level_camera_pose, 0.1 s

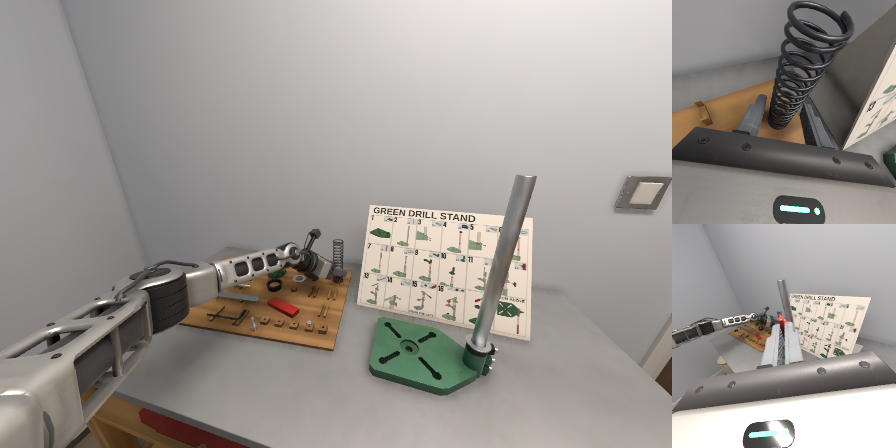R 397 80 144, -51 3 86, 86 0 51, 5. L 5 391 637, 65 53 55, 65 0 -76, 48. Base. Head 22 20. Camera 449, 0 34 94, 100 0 0
R599520286449503586586500551005 L501598409565553555565500424048 B500500500 E500500

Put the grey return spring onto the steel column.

R599520286449503586586499551000 L502599410564553555565500424048
